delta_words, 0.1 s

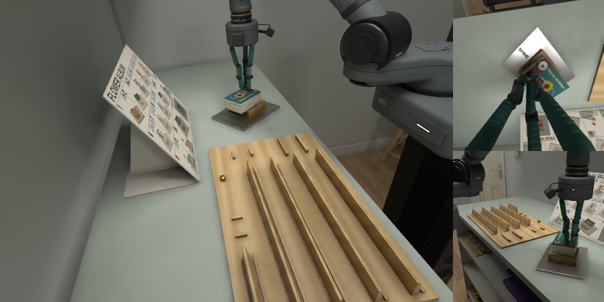R 31 364 909, 0 100 0, 72 0 -69, 14. Camera 461, -5 58 82, 100 9 0

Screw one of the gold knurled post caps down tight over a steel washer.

R right 0 cw 28 close 14
